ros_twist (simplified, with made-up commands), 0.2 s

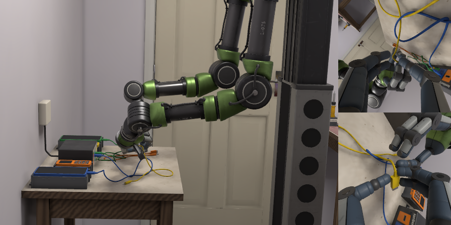R 444 -29 905, 10 82 -56, 48 45 75, 11, tips 0 -15 129, 12 12 130, -12 15 131. L 426 -1 923, -27 -86 -44, 85 1 -52, 16, tips 0 17 146, 12 -16 146, -12 -16 146. Base. Camera 393 1727 1347, -4 -98 -17, -100 3 3

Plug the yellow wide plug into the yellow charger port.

right_twist: {linear: {x: 0.016, y: -0.023, z: 0.003}, angular: {x: -0.12, y: -0.04, z: 0.09}}
right_gripper: {position: 0.000}
right_thumb: {thumb_x: 0.000, thumb_y: 0.000, thumb_z: 0.000}
right_index: {index_x: 0.000, index_y: 0.000, index_z: 0.000}
right_middle: {middle_x: 0.000, middle_y: 0.000, middle_z: 0.000}
left_twist: {linear: {x: 0.022, y: 0.084, z: 0.037}, angular: {x: 0.00, y: 0.00, z: 0.00}}
left_gripper: {position: 0.017}
left_thumb: {thumb_x: 0.000, thumb_y: 0.000, thumb_z: 0.000}
left_index: {index_x: 0.000, index_y: 0.000, index_z: 0.000}
left_middle: {middle_x: 0.000, middle_y: 0.000, middle_z: 0.000}
cmd_vel: {linear: {x: 0.000, y: 0.000}, angular: {z: 0.00}}
